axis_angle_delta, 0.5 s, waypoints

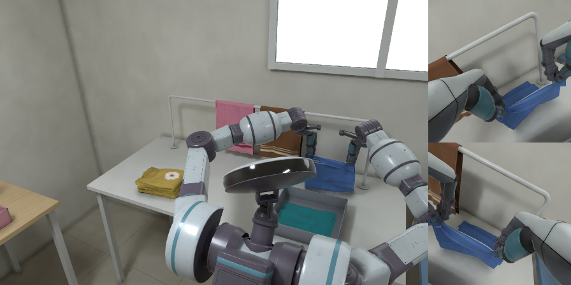R 934 -153 1021, 3 14 -99, 100 5 3, 0, tips 20 50 154, 30 65 155, 6 65 154. L 930 30 1032, 2 -14 -99, -100 4 -3, 0, tips 20 -46 154, 30 -62 155, 6 -61 154. Base. Camera -554 -242 1816, 78 43 -44, 46 -88 -4

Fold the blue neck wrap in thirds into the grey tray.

right position: -2.8 -0.1 -4.1; rotation: -0.15 0.90 0.40 0.9; thumb: 0.3 2.0 -0.7; index: -0.1 -1.3 -0.6; middle: 0.0 -0.5 -0.2
left position: -2.6 0.0 -3.7; rotation: 0.02 0.99 0.14 1.0; gripper: 0.0; thumb: 0.3 -1.8 -0.6; index: -0.1 1.1 -0.4; middle: 0.0 0.3 -0.2
base: 0.0 0.0 0.0
